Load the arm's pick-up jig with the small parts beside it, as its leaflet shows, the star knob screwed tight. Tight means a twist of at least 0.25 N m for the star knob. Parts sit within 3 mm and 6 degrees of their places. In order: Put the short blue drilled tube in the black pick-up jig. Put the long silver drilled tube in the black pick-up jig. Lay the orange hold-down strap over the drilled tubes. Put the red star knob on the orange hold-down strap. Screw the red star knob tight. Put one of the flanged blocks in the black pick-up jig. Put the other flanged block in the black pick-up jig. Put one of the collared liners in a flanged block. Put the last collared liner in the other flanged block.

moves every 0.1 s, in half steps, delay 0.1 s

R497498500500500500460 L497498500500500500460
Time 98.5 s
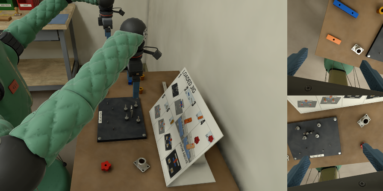C537 R495620424500600500522500402110e441586311 L457625542500600500522500402110e377588638

R493504495500500500460 L502504499500500500460
R488514486500500500460 L510514497500502500460
R480534470500500500477 L519526494500512500460
R471556451500502500500 L529538491500522500460
R461574436e460552444 L535548491500534500500
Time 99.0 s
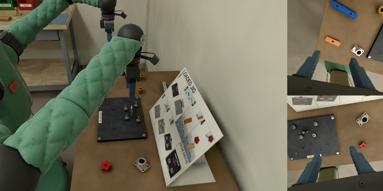C537 R491628418500600500521500402060e437592305 L461631541500600500513500401042e381591637

R456580430500502500500e451554439 L536548490500542500500
R452586425500502500500e445562439 L535548491499550498500
R453586427500502500500e442564442 L533546493499556498500
R452590425500504500500 L533548493500562497500
R453588427 L535548491502566499500e541526483
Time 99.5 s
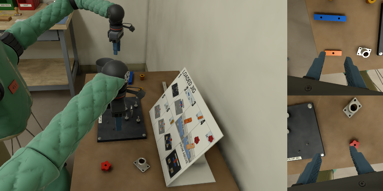C537 R480651398500600500519500402060e420608288 L471644539500600500466500406041e390599635

R457590431500502500500 L535548491500568500500e539528485
R461590439500502500500 L536546493500570500500e538532486
R468582454500504500500 L534548494499570498500e537534484
R478574469 L534550494499568498500
R487554482 L530550495500566500500
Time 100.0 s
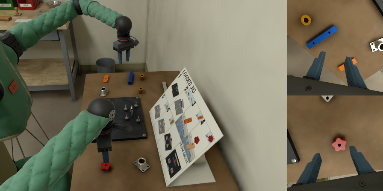C537 R471675384500600501517501401060e402623277 L481657536500600500417500445041e398606632

R492534494 L526552493500562500500
R497518500 L525554495499558498500e528532487
L519556497500552497500e524526488
L513556497500546497500
L509556498500536500500
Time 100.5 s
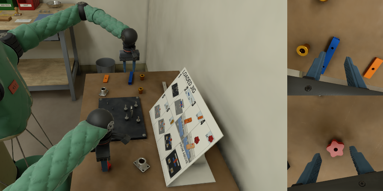C537 R470680382500600500517500401060e401624277 L487673535500600500400500493041e404614630

L504546499500524500500
L500530500500512500500
L498514501
R496496501
L497500503
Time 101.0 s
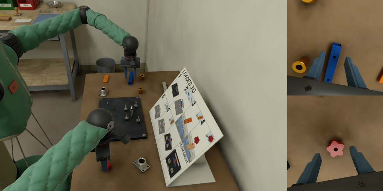C537 R470680382500600500517500401060e401624277 L488680534500600500400500504041e405618629

hold
hold
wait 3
R497494503 L496494501
hold
hold
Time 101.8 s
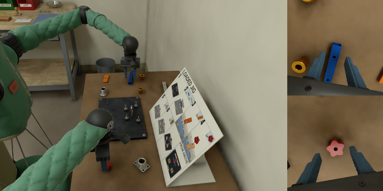C537 R470680383500600500517500401060e401624277 L488680534500600500400500504041e405618629

hold
L498506501499502498500
L498516501
L500528503502502499500
L501532502
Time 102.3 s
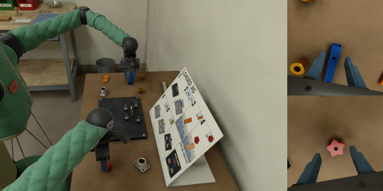C537 R470680383500600500517500401060e401624277 L488684535500600500400500505041e405620630

L500528500
L498518501e506510498
L497506503e508500493
Re511492507 L497500503
hold
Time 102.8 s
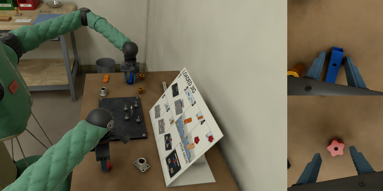C537 R470680383500600500517500401060e401624277 L488689535501600501400500505041e405621629

L498496501499500498460
R496498501
hold
hold
hold
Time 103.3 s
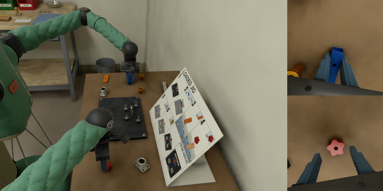C537 R470680383500600500517500401060e401624277 L489688535501600500400501505019e405621629

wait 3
L498484501
L497470500
L497450497
L497434490
L498422470501498502500
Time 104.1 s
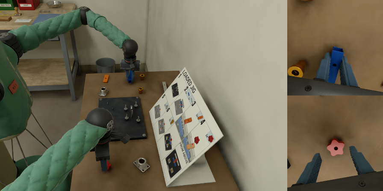C537 R470680383500600500517500401060e401624277 L488681534501600500400501505019e405617629

L498426446500496503500
L499446419500494500500e556470449
L499468398500494500500e565478441
L497486386500494500500e575484428
L498494384500494500500
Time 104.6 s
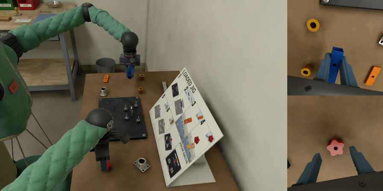C537 R470680382500600500517500401060e401624277 L488668514500600500400500501019e419610616

L496496385500494500500
L496496385497494500500e572498415
L496498385499492498500e568496413
L496498382499492498500e567496406
L496498382500492500500e564500403
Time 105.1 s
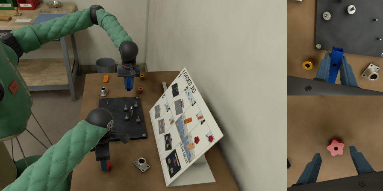C537 R470680383500600500517500401060e401624277 L488668487500600500400500495019e432608600

L497496386500494500500e559500402
L497500389500494500500e554506403
L496504398e547506407
L496510419497496500500e536510425
L496514437499496498500
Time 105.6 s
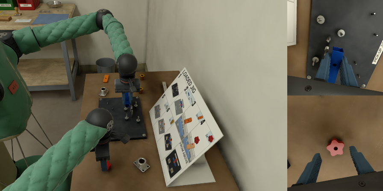C537 R470680383500600500517500401060e401623277 L488669454499600501401500490019e448607571

L498516464
L496514483
L499506498
L498502501
hold
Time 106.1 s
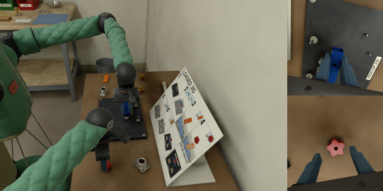C537 R470680383500600500517500401060e401623277 L488673447500600500401500488019e450608567

hold
L497496500
hold
hold
L497500503
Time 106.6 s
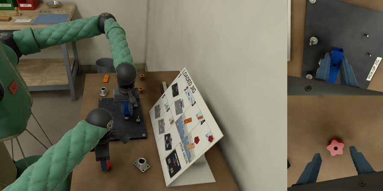C537 R470680383500600500517500401060e401623277 L488673446500600500401500488019e450608567

L497502503500498500500
L498504501
L498506501
L498508501
L497506503
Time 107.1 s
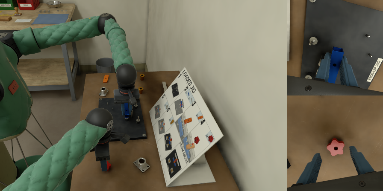C537 R470680383500600500517500401060e401623277 L488675446500600501401500487019e450610567

L497506503
L497506500
L497508500
L497506503
L497506503
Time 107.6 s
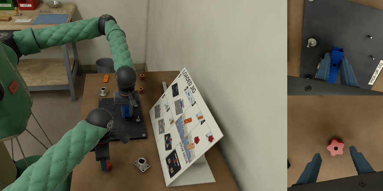C537 R470680383500600500517500401060e401623277 L488677446500600501401500487019e451611567

L497506500
L497508500
L497508503
L497508503
L497506500
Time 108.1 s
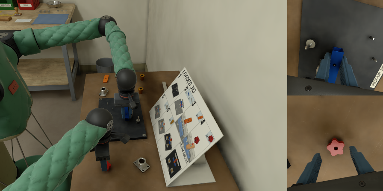C537 R470680383500600500517500401060e401623277 L488680447500600501401500487019e451613567

L497504500
hold
hold
L497498503498500501510
L497498503498500501509
hold
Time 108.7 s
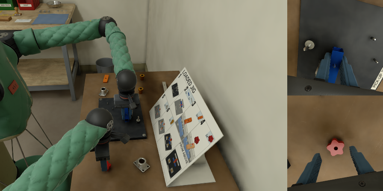C537 R470680383500600500517500401060e401623277 L488681446499600500401500487021e451613567

hold
L498490501
L498476501e502490490
L500454503499500498512e499476493
L502434509
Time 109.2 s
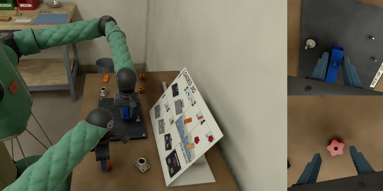C537 R470680383500600500517500401060e401623277 L488677447500600500401500487028e450610567

L513426528
L530434556
L548454583500502500500
L559474600e479502547
L566490607500502500500e478506548
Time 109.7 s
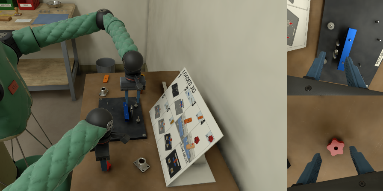C537 R470680383500600500517500401060e401623277 L498663462500600499401500488040e445606578

L570494606502502499500
L577496602502504499500
L585498593e496516514
L594500585500502500500e504516499
L598500574500502500500e513516484
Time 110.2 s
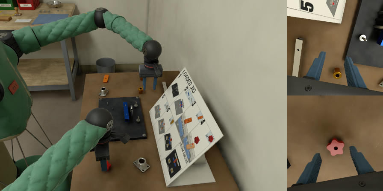C537 R470680383500600500517500401060e401624277 L520663487499600500400499491040e441608587

L600514567502504499500e519524473
L590534552e522534468
L565554536e524538466
L539562521500502497500
L518556511
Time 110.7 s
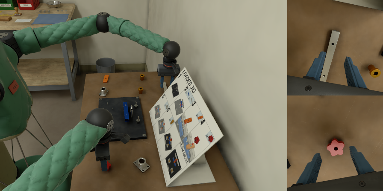C537 R470680383500600500517500401060e401624277 L541674500499600500400499493040e444615583

L504540505
L498518501
L497508500
L497502500500500500500
hold
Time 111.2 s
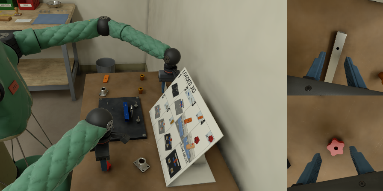C537 R470680383500600500517500401060e401624277 L541680500500600500400500493040e444618583

hold
hold
L497504503500502500500
L495514504500504500500
L495526504
L495530504
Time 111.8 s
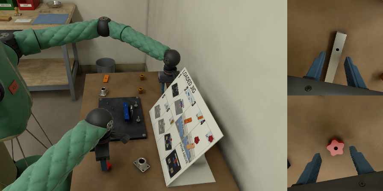C537 R470680383500600500517500401060e401624277 L541683501500600500400500495040e445620583

L497526503
L498516501e508512485
L497506500
hold
hold
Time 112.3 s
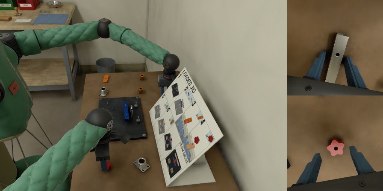C537 R470680383500600500517500401060e401624277 L541688501500600500400500495040e445622583

L497498503500500500460
hold
hold
L498496501
hold
hold
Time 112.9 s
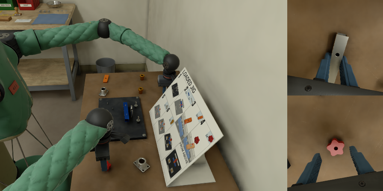C537 R470680383500600500517500401060e401624277 L541688501500600500400500495020e445622583

hold
L497484503
L496468501
L492446497
L482430492
L460426481e496468501
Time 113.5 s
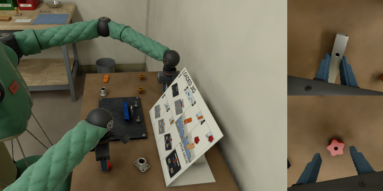C537 R470680383500600500517500401060e401624277 L540678500500600500400500495020e444618584

L437438470500498500500e494468505
L416458454500496500500e494476505
L404482440500496500500e497492503
L402494426500496500500e505498490
L411496415e515498474
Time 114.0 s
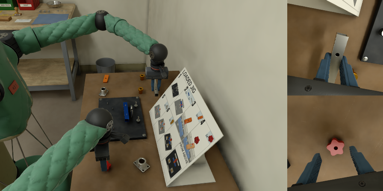C537 R470680383500600500517500401060e401624277 L519670487501600500400501492020e441611587

L428498404498496501500e525500455
L440498393e533500437
L453498390500496500500e539502422
L463500395500496500500e536502422
L471502411
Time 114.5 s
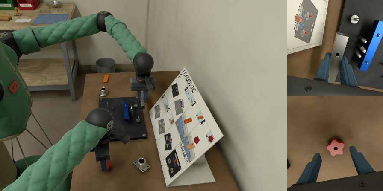C537 R470680383500600500517500401060e401624277 L504670459501600500401501489020e448609573

L478504434500498500500
L485506458
L490508479
L495504491
hold
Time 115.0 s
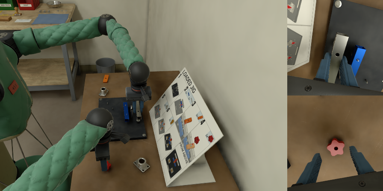C537 R470680383500600500517500401060e401623277 L501673449500600501401500488020e451610565

L497496500
hold
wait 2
L498498501
L498500501500498500500
L498504501
